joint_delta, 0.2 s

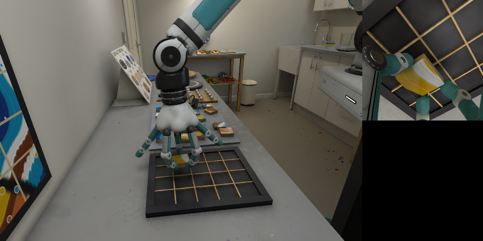R joints -27 43 90 7 49 -88, 569 280 56, -8 6 -99, -33 94 8, 47, tips 0 -32 147, 109 -36 133, 18 26 146, -18 26 146, -109 -36 133. Torso joints 710. Camera 451 714 364, 23 -88 -41, -97 -24 -4

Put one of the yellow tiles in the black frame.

R461550410513539538497t500502499i499500500m501498500r499498500l501500500
